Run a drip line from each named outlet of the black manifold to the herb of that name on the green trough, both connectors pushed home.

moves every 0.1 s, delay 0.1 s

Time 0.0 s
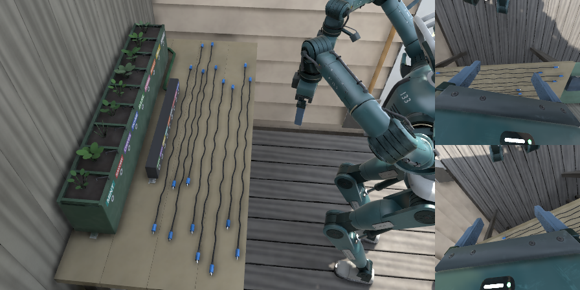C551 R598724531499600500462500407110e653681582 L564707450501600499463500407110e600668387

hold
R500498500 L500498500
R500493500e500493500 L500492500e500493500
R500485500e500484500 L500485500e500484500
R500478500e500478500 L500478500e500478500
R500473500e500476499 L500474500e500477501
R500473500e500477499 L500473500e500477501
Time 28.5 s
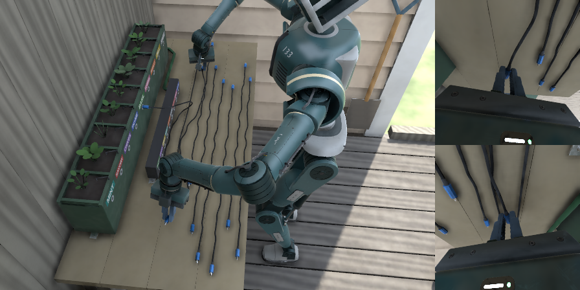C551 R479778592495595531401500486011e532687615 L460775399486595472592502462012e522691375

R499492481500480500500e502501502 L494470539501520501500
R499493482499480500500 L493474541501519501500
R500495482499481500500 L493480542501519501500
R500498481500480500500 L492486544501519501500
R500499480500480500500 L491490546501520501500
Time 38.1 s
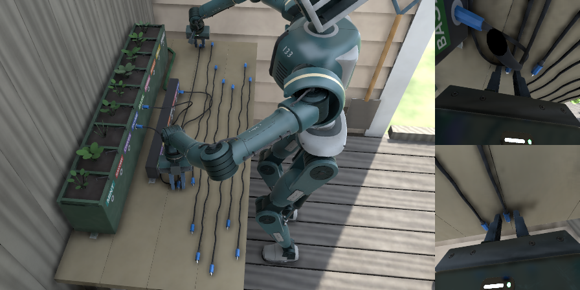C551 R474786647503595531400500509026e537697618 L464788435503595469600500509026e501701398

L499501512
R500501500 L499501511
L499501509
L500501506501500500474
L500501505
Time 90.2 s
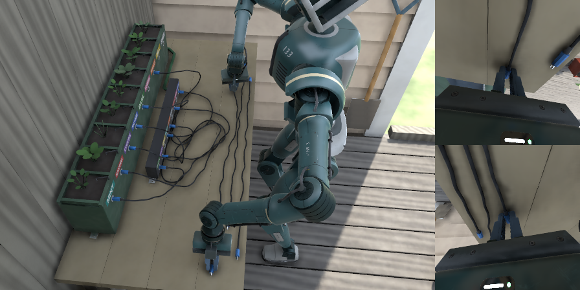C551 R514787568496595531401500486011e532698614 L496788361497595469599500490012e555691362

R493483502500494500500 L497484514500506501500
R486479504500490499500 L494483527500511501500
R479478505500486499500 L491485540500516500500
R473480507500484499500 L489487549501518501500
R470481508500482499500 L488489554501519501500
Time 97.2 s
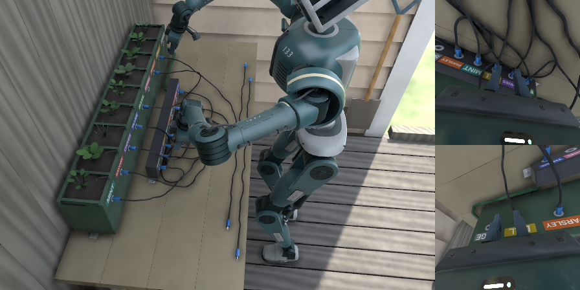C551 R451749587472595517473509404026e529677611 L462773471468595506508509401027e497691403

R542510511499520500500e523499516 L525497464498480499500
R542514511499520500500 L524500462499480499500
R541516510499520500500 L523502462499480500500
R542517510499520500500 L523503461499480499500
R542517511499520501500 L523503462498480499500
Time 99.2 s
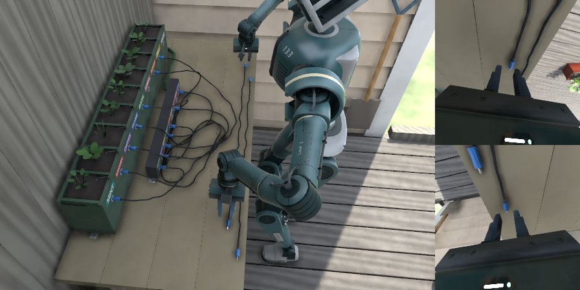C551 R530777608502595531400500507026e583691630 L507779401496595469599500487027e548692364

L501501498
hold
hold
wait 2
R499503500500500500497 L500502500500500500497
R499507500500501500497 L501506500500500500497
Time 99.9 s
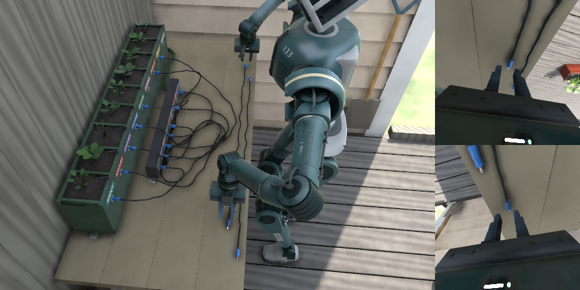C551 R531777608503595531400500509026e584691630 L507779400497595469599500489027e548692363

R498514500500502500500 L503513500
R498518500500502500500 L504517499
R498518500 L503517499
R499515499 L501514500
R500510500e495504499 L500510500
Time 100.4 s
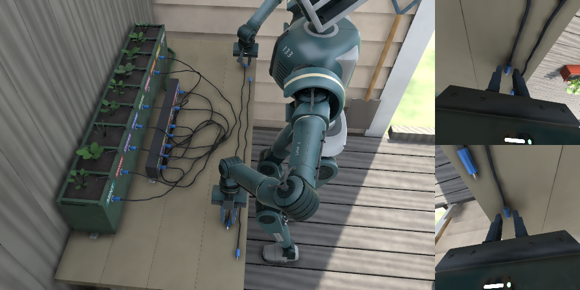C551 R530784608503595531401500511023e578691630 L509786400497595469599500489024e546693364

R500506500e499503499 L500505500
Re500502500 L500502500
hold
hold
R500500500500500500477 L500500500500500500477
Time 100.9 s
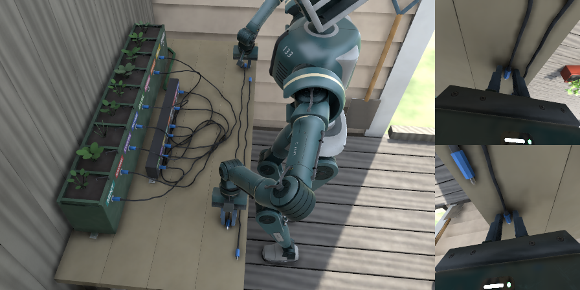C551 R530787608503595531401500511023e576692630 L509788400497595469599500489024e544694365

R500500500
hold
hold
hold
hold
R500497500 L500498500
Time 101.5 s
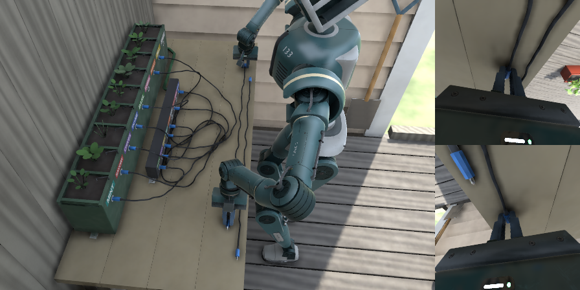C551 R529787608503595531401500511011e576692630 L509788400497595469599500489012e544694365

R499494500500499500500 L499495501500501500500
R496488500500496500500 L498489506500503501500
R492483500500493499500 L496484514500506501500
R484480500500489498500 L492482527500511502500
R476480501500485498500 L487484540501515502500
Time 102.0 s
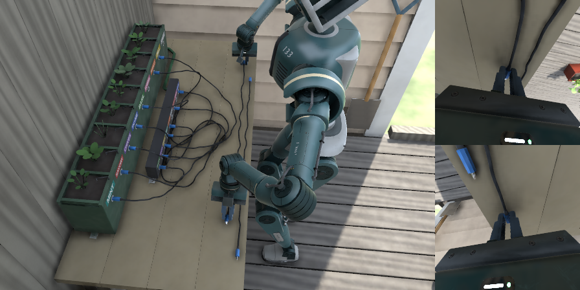C551 R527782608502595531400501504011e578692630 L507783403494595470598501483012e545693364

R469481501500482498500 L484487549501518503500
R466482501500480498500 L483490554501520503500e453504522
R465483501500480497500 L483491556501520503500e451503526
R465484502501480497500 L482491558502520503500e452503531
R464485501501480498500 L482494558503520503500e457506534
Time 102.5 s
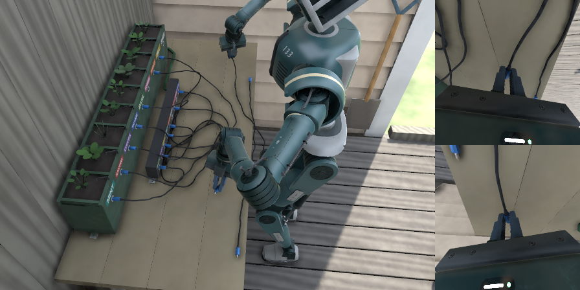C551 R511772608496595531404505471011e572690630 L499777430479595476587507451012e525695373

R465486501501480498500 L482497556503520503500e461505536
R464485501501479498500 L482498556503520503500e464503538
R464486502501479498500 L481499557503520503500
R464487502501480498500 L481500557503521502500
R464487502501480499500 L482500556503521502500
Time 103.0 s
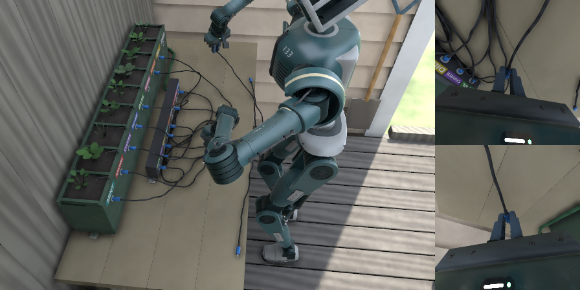C551 R493764609488595530421510439011e562688629 L489776459468594490564513424012e504697393

R463486501502479499500 L482499557503520502500
R464486502502479499500 L482499557504520502500
R464486502502480499500 L482499557504520502500
R464487502502480499500 L483500557504520501500
R464488501503480499500 L483501557504520501500
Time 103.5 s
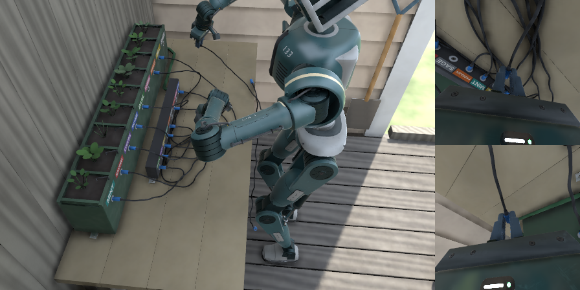C551 R474757610480594527449513415011e552686626 L480776489465593508532520407012e494699412

R464490500503480499500 L483503554504520501500
R465495499502480499500 L483508549504520501500
R468502498502481499500e479497489 L483514543503518500500
R472507497502484500500 L483516532503515500500
R475508498502487500500 L483515522503511500500
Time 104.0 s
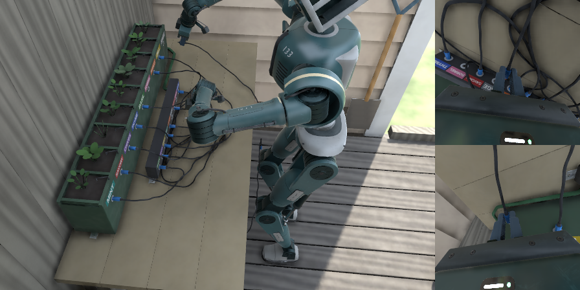C551 R456755609473594523481518404011e541685621 L471780514470592524499525403012e490701430

R481506500501492500500 L485510511502506500500
R486503501 L488506505500503500500
R491500502 L491502501
R496500501 L495501499
L498500499
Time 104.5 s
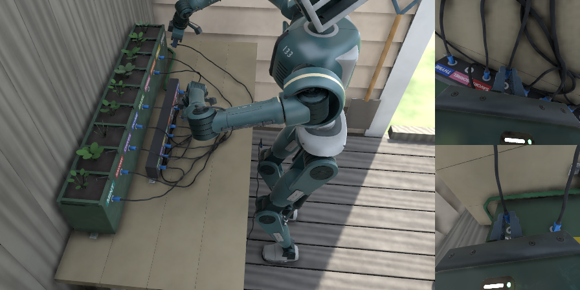C551 R448757609471593521490519402011e535686617 L465784519472592528491527404012e490704435

R500500500
hold
hold
hold
hold
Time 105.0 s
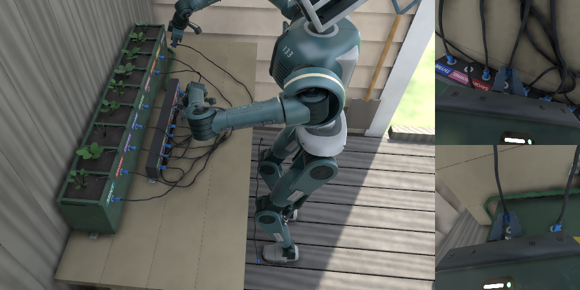C551 R448757609471593521490519402011e534686617 L464784519472592528491527404012e490704435

hold
hold
hold
hold
hold
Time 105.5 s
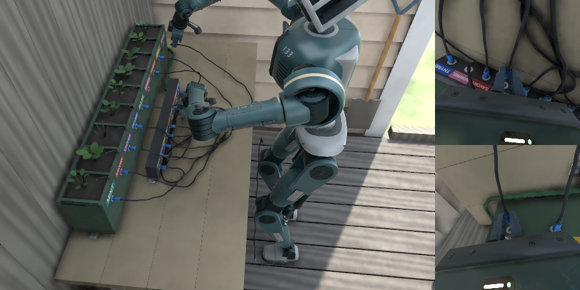C551 R448757609471593521490519402011e534686617 L464784519472592528491527404012e490704435

hold
hold
hold
hold
R497500501 L497500500
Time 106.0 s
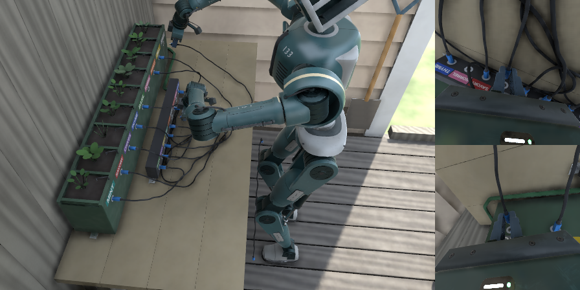C551 R448757609471593521490519402011e534686617 L464784519472592528491527404012e490704435

R493500502500500499500 L493500500500501499500e499496502
R488500504 L489500500500501498500
R485500504499500498500 L486500499500501497500
R485500504 L486500500
R487500502 L487500500
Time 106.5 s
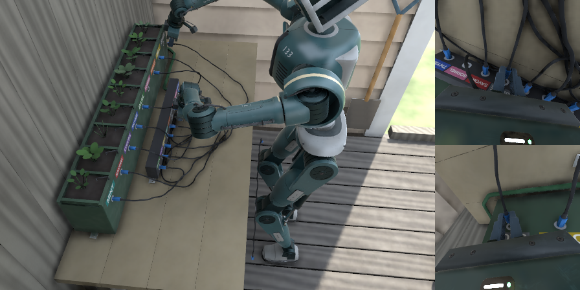C551 R443757611473594520490518402011e531687614 L460784519475593529490527404012e490703436

R487499502 L487500501
R486499501 L486500501
R482500502 L484501502
R481500503 L483501502500500501500
R482500503 L485501502
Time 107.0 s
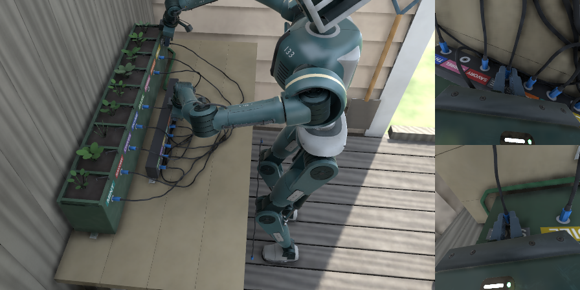C551 R439757611475595520490518402011e525688609 L456784519477593528490527404012e490704438

hold
R489500503 L490501501
R494500502 L495501501
R498500501 L498500500
R501500501 L501500500
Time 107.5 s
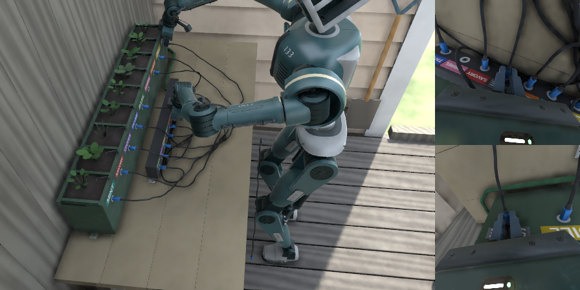C551 R439757611475595520490518402011e525688609 L456784519476593528490527404012e490704438

R501500501 L501500500
L501500500
hold
hold
hold
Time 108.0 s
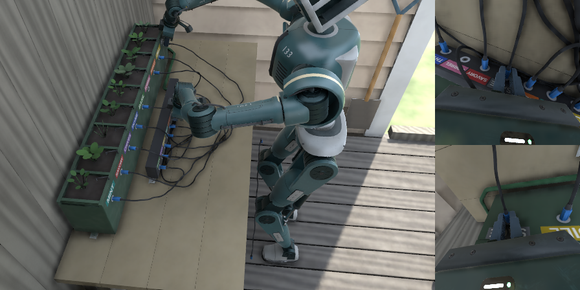C551 R439757611473594520490518402011e526688610 L456784519475593529490527404012e490703437

hold
hold
R502500501500500500515 L502500500500500500515
hold
hold
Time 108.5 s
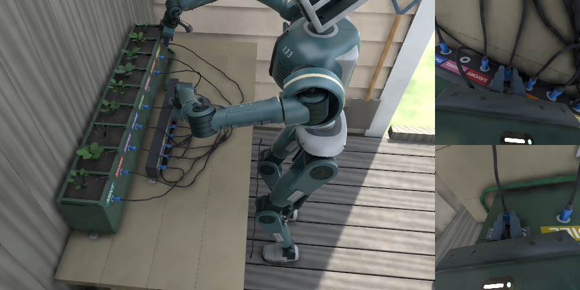C551 R439757611473594520490518402017e527688610 L456784519475592529490527404020e490703437

hold
R500499499 L500499499
R501496499 L501496498
R505491498500501501500 L504490495500499501500
R511486496500502501500 L510483489499498502500
